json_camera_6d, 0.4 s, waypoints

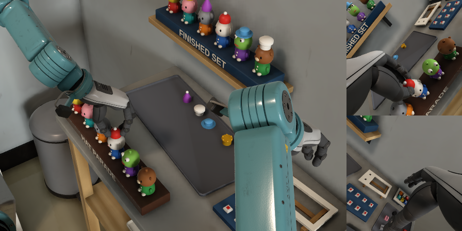R 189 92 773, 0 75 66, 82 -38 43, 96, tips 15 -12 123, 21 106 124, 4 106 125. L -132 33 1055, 0 75 66, -94 23 -25, 17, tips 15 -31 124, 23 -63 126, 6 -64 125. Base. Camera 832, 0 -75 -66
{"right": {"position": [0.189, 0.092, 0.773], "rotation": [-0.573, -0.542, 0.615, 0.820, -0.382, 0.427], "gripper": 0.096, "thumb": [0.015, -0.012, 0.123], "index": [0.021, 0.106, 0.124], "middle": [0.004, 0.106, 0.125]}, "left": {"position": [-0.132, 0.033, 1.055], "rotation": [0.340, 0.624, -0.704, -0.940, 0.227, -0.253], "gripper": 0.017, "thumb": [0.015, -0.031, 0.124], "index": [0.023, -0.063, 0.126], "middle": [0.006, -0.064, 0.125]}, "base": [0.000, 0.000, 0.000]}

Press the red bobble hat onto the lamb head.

{"right": {"position": [0.189, 0.092, 0.773], "rotation": [-0.573, -0.542, 0.615, 0.820, -0.382, 0.427], "gripper": 0.096, "thumb": [0.015, -0.012, 0.123], "index": [0.021, 0.106, 0.124], "middle": [0.004, 0.106, 0.125]}, "left": {"position": [-0.132, 0.040, 1.061], "rotation": [0.340, 0.625, -0.703, -0.940, 0.226, -0.254], "gripper": 0.002, "thumb": [0.017, -0.049, 0.118], "index": [0.022, -0.053, 0.122], "middle": [0.006, -0.056, 0.122]}, "base": [0.000, 0.000, 0.000]}
